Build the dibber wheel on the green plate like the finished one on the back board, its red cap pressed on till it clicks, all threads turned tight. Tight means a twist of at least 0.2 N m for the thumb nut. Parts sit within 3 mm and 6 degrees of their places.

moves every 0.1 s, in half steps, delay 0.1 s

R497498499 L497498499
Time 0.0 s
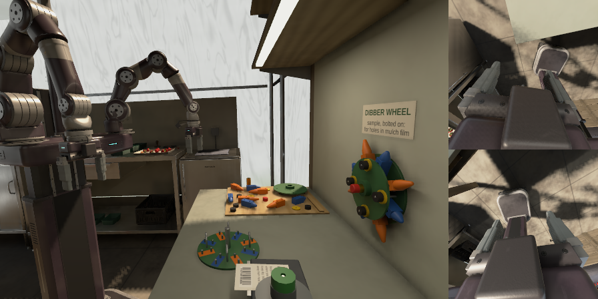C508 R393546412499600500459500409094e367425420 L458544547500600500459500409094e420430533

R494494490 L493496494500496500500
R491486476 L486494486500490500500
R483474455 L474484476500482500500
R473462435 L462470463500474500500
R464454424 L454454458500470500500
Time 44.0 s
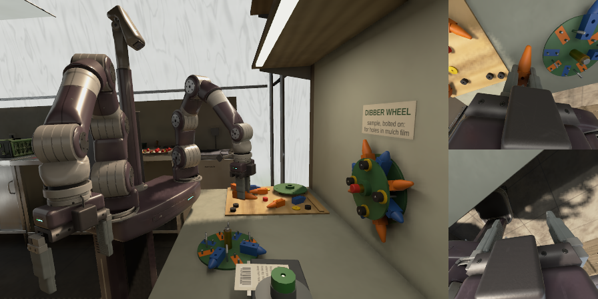C508 R431568344500600500458500409094e418468398 L515572441501600501439501421023e475470477

L481496374496548500500
L481498372496546502500
L483502374498542502500
L483508376498538500500
L483516384496530500500
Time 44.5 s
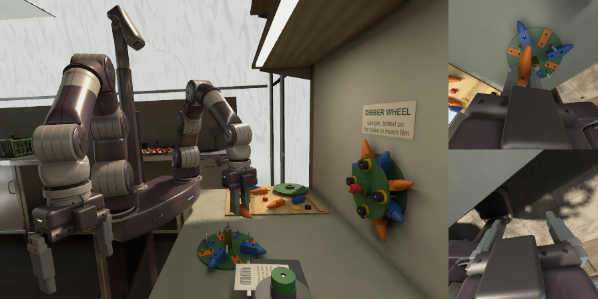C508 R431568344500600500458500409094e418468398 L510572407500600502412501453023e479477458

L486524408496520500500
L490532438
L495552468
L500570490498502500500
L500566502
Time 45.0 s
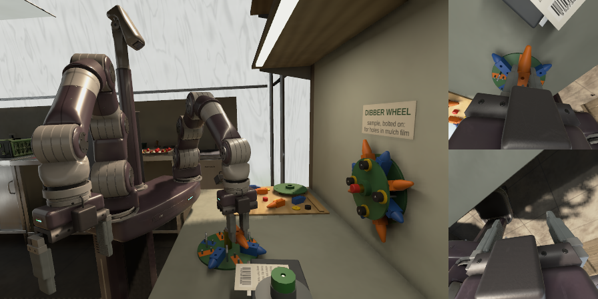C508 R431568344500600500458500409094e418468398 L508580388500600500407501464023e480489442

L500550504
L498528502
hold
hold
hold
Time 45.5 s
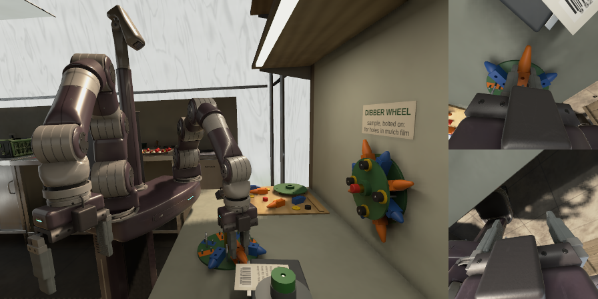C508 R431568344500600500458500409094e418468398 L508591388500600500406500465023e482495439

hold
hold
L500498504
Le502486496
Le502486496
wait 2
L498502502
L498506502
L500510502
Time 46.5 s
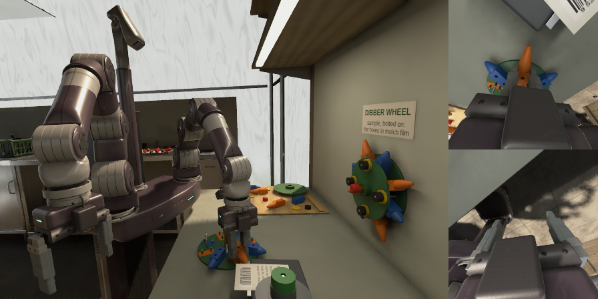C508 R431568344500600500458500409094e418468398 L508591388500600500406500465023e482495439

L500512502
L500514502
L498514502
L498512502
L498508502
